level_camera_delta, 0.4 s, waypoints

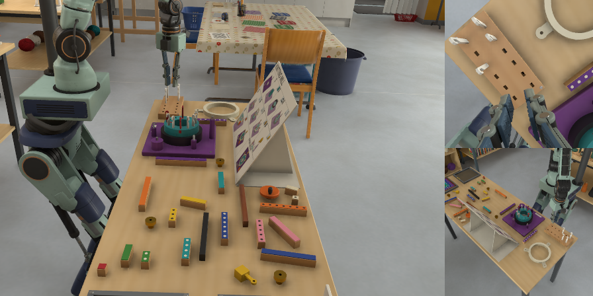R -172 542 1597, 0 100 -1, 92 0 -40, 20. Base. Camera 686, 2 46 89, 100 -4 0

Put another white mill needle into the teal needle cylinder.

R470535565500457500500 B500500500
